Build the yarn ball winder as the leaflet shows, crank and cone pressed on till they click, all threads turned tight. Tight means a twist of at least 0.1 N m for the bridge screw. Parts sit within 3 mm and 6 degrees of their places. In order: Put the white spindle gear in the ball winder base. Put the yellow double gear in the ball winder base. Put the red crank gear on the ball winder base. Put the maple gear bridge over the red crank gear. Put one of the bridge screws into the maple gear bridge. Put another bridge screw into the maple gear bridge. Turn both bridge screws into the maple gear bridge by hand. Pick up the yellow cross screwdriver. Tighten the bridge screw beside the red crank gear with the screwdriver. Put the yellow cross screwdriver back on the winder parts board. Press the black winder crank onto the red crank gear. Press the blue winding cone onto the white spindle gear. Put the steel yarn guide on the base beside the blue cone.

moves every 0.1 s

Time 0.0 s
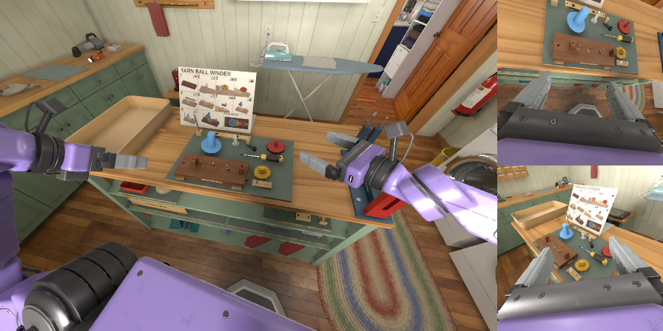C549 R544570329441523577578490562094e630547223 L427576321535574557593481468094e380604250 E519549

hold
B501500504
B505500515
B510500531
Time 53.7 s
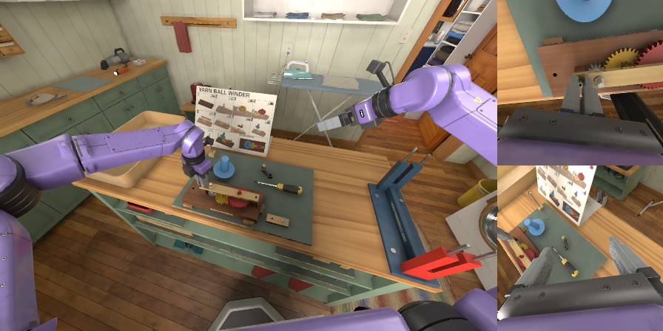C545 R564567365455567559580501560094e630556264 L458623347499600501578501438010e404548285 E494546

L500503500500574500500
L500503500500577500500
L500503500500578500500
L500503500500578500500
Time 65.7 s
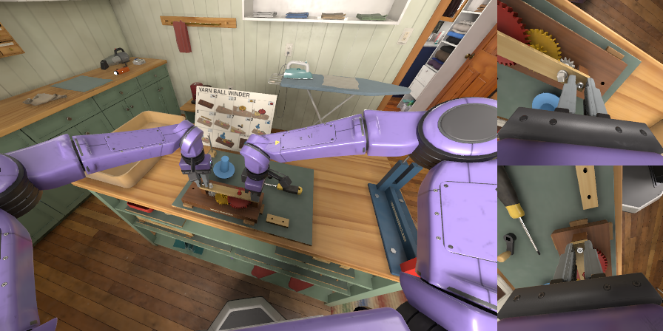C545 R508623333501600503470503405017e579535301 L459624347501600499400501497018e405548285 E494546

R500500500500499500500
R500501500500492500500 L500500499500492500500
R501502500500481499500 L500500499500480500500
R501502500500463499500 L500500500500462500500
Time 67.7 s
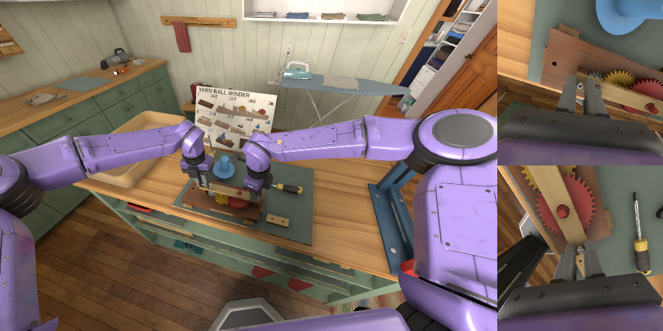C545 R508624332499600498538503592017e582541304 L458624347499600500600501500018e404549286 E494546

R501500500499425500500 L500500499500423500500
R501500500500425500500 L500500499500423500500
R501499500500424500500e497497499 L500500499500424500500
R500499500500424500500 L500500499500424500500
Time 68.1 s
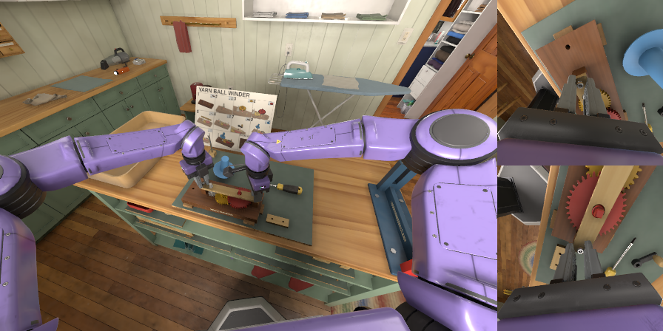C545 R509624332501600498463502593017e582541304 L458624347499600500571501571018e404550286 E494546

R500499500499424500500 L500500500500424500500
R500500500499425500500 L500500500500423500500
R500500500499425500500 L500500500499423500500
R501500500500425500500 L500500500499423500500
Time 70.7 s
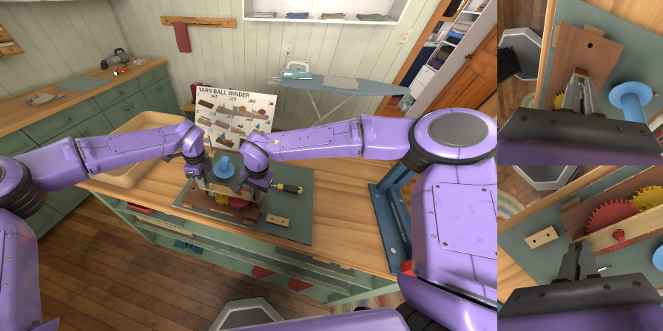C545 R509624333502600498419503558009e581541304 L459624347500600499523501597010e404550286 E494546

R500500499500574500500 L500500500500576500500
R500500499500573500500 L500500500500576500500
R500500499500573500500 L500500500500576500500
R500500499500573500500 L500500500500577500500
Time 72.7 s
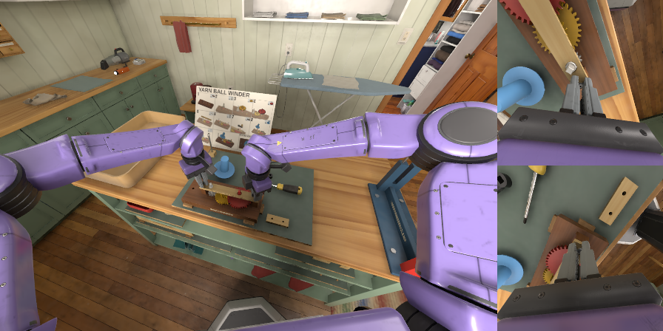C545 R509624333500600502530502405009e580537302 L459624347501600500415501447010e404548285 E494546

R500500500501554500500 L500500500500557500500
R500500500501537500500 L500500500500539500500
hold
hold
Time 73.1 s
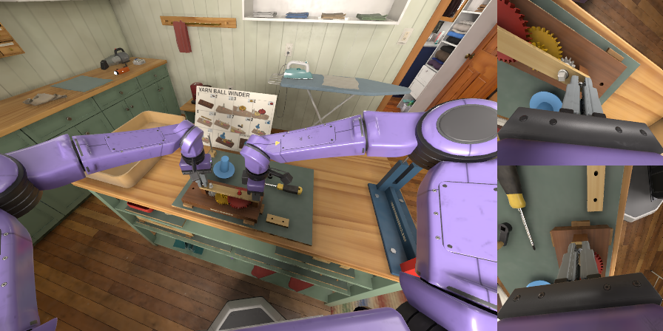C545 R509624333501600502483503401009e579536302 L459624347501600500400501495010e405548285 E494546

hold
hold
hold
R500500501500500500510 L500500500500500500510
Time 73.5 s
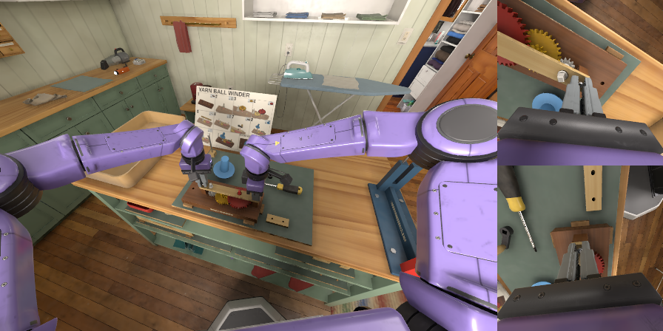C545 R509624333501600503481503402009e579536302 L459624347501600500400501497010e405548285 E494546

R500500501500500500508 L500500500500500500508
hold
hold
hold
R500500499500492500500 L500500500500491500500
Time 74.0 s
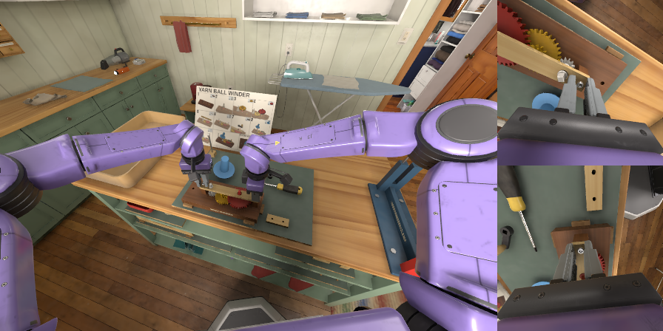C545 R509624333501600503481503402017e579536302 L459624347501600500400501497018e405548285 E494546

R500500499500481500500 L500500500500480500500
R500500499500463500500 L500500500500462500500
R500499500499447500500 L500500500500446500500
R499499500499436500500 L501500500500434500500
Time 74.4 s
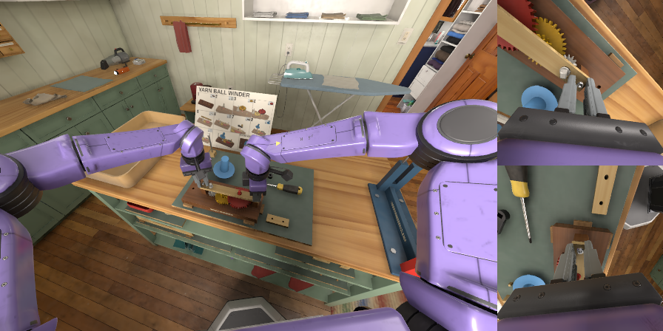C545 R509624333500600503509503400017e580536302 L459624347501600500405501469018e404548285 E494546

R499499500499430500500 L500500500500427500500
R499500500500428500500 L500500500500424500500
R500500500500427500500 L500500500500424500500
R500500499500426500500 L500499500500423500500
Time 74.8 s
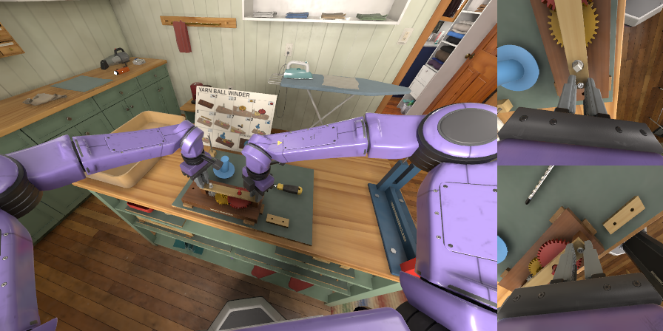C545 R508624333498600502573502431017e581538302 L459624347501600500452501412018e404548285 E494546

R500500499499426500500 L500499500500424500500
R500500499499426500500 L500499500501423500500
R500500500499427500500 L500500500501423500500
R500500500500427500500 L500500499500423500500
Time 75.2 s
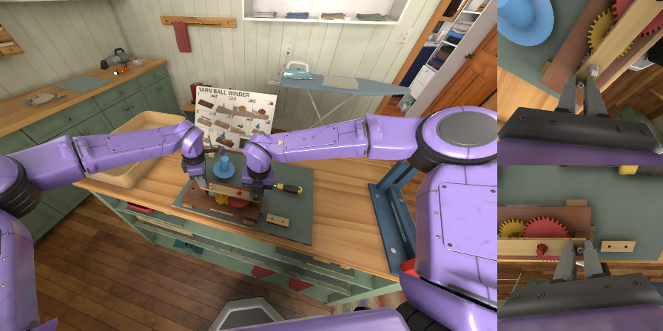C545 R508624333498600500600502500017e582539303 L459624347500600501529501404018e404549285 E494546

R500500500500426500500 L500500500500423500500
R500500499500426500500 L499500500500424500500
R500500499499426500500 L500500500500424500500
R500500499499426500500 L500500500500424500500e502498500
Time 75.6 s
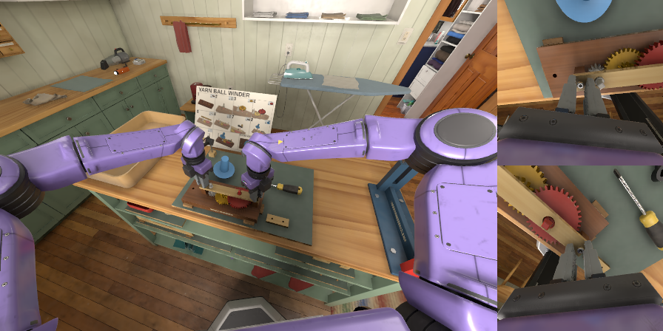C545 R508624332498600499573502569017e582540303 L459624347499600501588501452018e404549286 E494546

R500500500499426500500 L500500499500423500500
R501500500499426500500 L500500499500423500500
R501499500499427500500e497498500 L500500499500423500500
R501499500500427500500 L500500500500423500500
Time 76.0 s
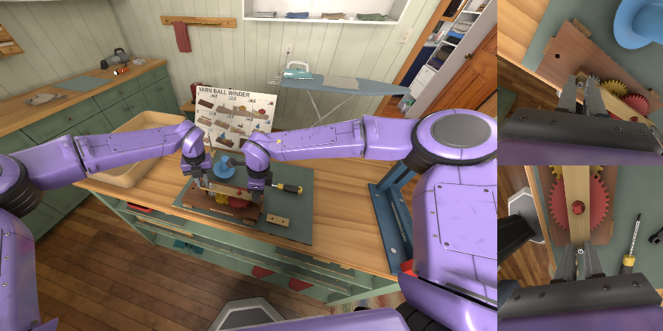C545 R509624332500600497505503600017e582541304 L459623346499600500596501529018e405549286 E494546

R500499500500427500500 L500500500500424500500
R500500500500426500500 L500500500500424500500
R500500500499426500500 L500500500500424500500
R501500500499426500500 L500500500500423500500
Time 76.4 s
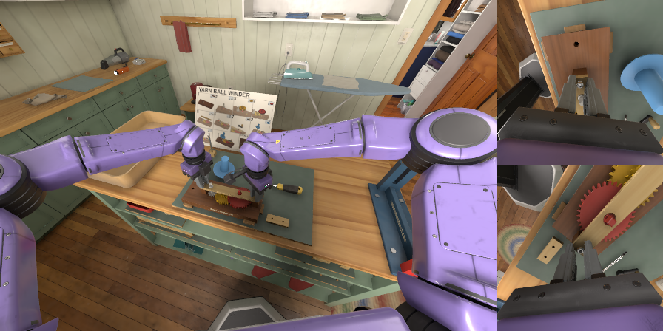C545 R509624332502600498436502577017e581540304 L459624347499600500547501588018e404549286 E494546

R500500500499426500500 L500500499500423500500
R500500500499426500500 L500500499499423500500
R500500500500427500500 L501500499499424500500
R500500500500435500500 L500500500499432500500
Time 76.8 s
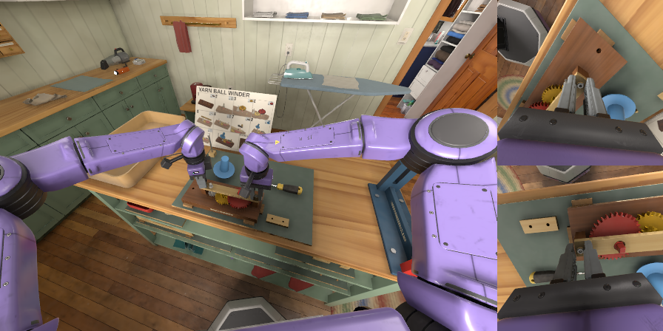C545 R509624332502600499401502511017e581541304 L459624346500600499471501596018e404550286 E494546

R500500500500446500500 L500500500500444500500
R500500501500463500500 L500499500500462500500
L500499500500478500500
R500500500
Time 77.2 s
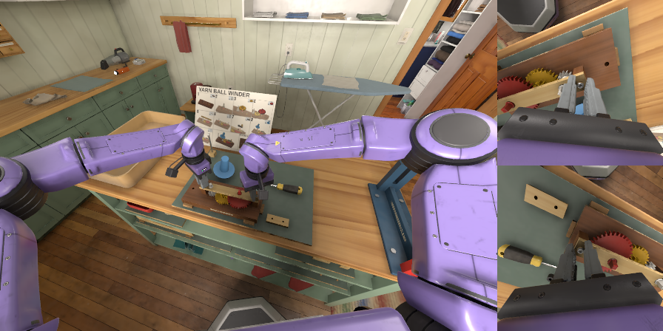C545 R509624333502600501407502464017e581541304 L459624346501600499429501571018e404551286 E494546

L500500500
hold
R500500500500500499483 L500500500500500500483
hold
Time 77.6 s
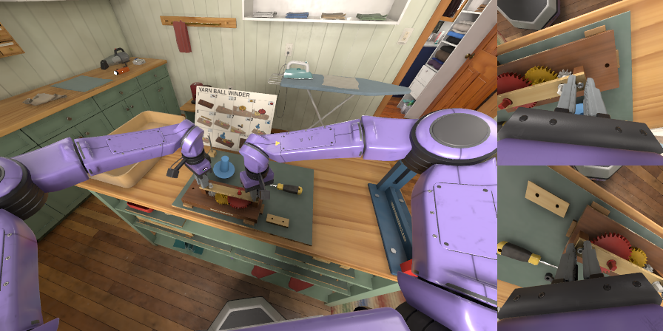C545 R509624333502600501408502462009e581541304 L459624346501600499427501568012e404551286 E494546

hold
R500500500500500500500
R500500500500501500500 L500500500500501500500
R500500500500508500500 L500500500500509500500
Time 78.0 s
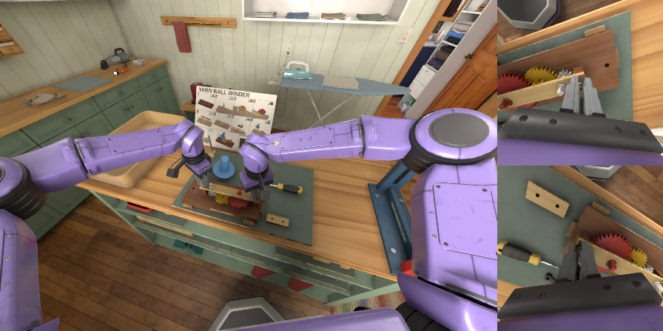C545 R509624333503600501407503462009e581541304 L459624347501600499427501569010e404551286 E494546

R500500500500519500500 L500500500500520500500
R500500500500537500500 L500500500500538500500
R500500499500552500500e499497499 L500500500500554500500
R500500499501564500500 L500500500500566500500
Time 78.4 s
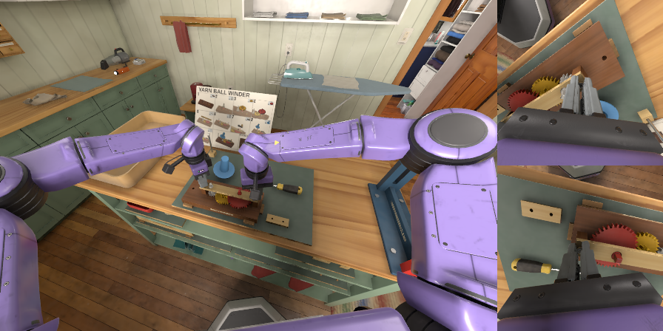C545 R509624333503600500400503498009e581541304 L459624346500600498458501591010e404551286 E494546

R500500499501570500500 L500500500500573500500
R500500499501572500500 L500500500500575500500
R500500499500573500500 L500500500500576500500
R500500499500573500500 L500500500500577500500
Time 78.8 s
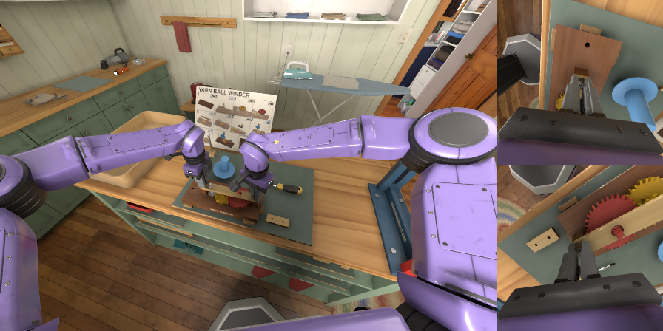C545 R509624333502600498424503565009e581540304 L459624347499600499532501595010e405550286 E494546

R500500499500574500500 L500500500500577500500
R500500499501574500500 L500500500500577500500
R499500499501574500500 L500500500500577500500
R499500499501574500500 L500500500500576500500
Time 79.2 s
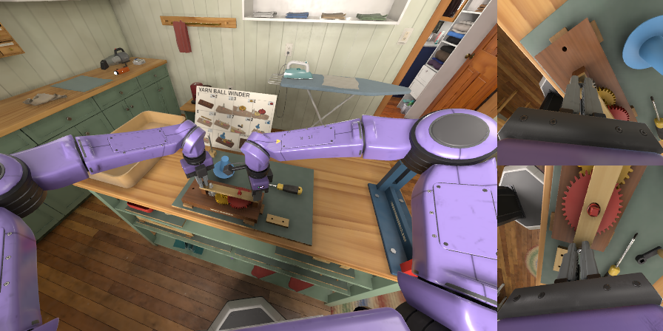C545 R509624333500600497490503599009e581541304 L459624347498600500590502544010e405549286 E494546

R499500499501573500500 L500500500500576500500
R499500499501573500500e502497498 L500500500500576499500
R499500499501573500500 L500500500500577499500
R499500499501574501500 L500500500500577500500
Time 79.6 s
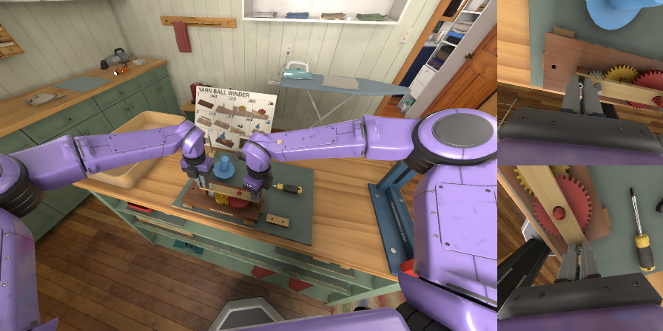C545 R508624333499600498561502579009e582541304 L458624347499600501595501468010e405549286 E494546

R499500499500574501500 L500500500500577500500
R499500500500574501500 L500500500500577500500
R499500500500573500500 L500500500500577500500
R499500500500573500500e498495498 L500500500500577500500
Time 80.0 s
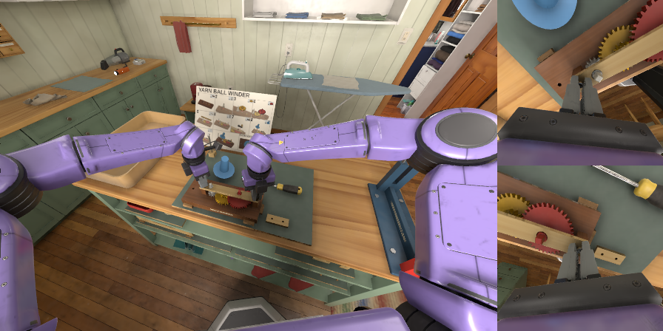C545 R508624333498600500599502516009e583540303 L459624347499600501544501410010e404548285 E494546

R499500500500573500500 L500500500500576500500
R499500500501574500500 L500500500500576500500
R499500500501574500500 L500500500500576500500
R500500500501574500500 L500500500500577500500
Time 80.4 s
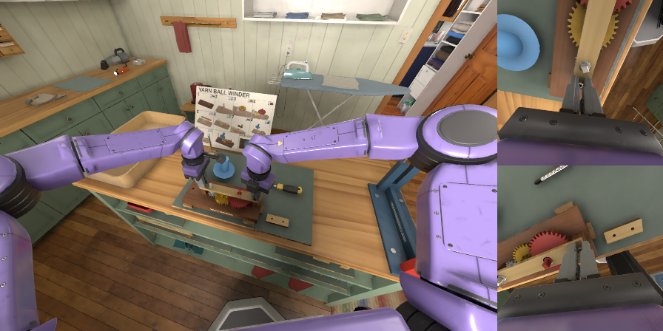C545 R509624333498600502582502444009e582539303 L459624347501600501467501405010e404548285 E494546

R500500500501574500500 L500500500499577500500
R500500500501574501500 L500500500499577500500
R500500500501573501500e494494498 L500500500500576500500
R500500500501565501500 L500500500500568500500
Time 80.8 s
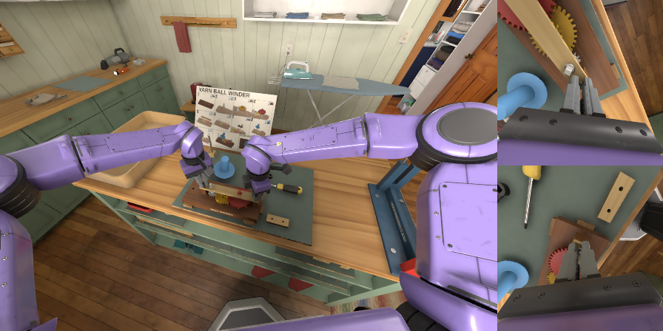C545 R509624333500600503521503402009e581538302 L459624347501600500410501456010e404548285 E494546

R500500500500554500500 L500500500500556500500
R500500500500537500500 L500500500500538500500
L500500500500522500500
hold
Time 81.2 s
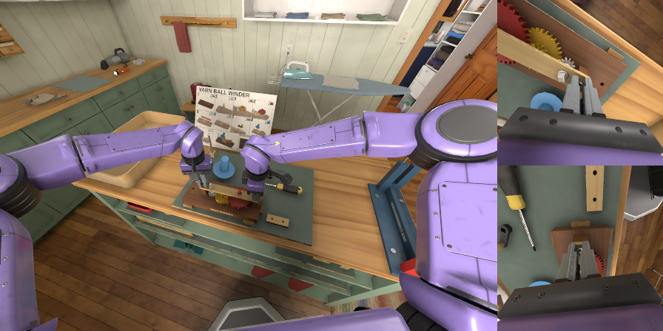C545 R509624333501600502482503402009e580536302 L459624347501600500400501496010e405548285 E494546

hold
hold
hold
R500500500500500500510 L500500500500500500510
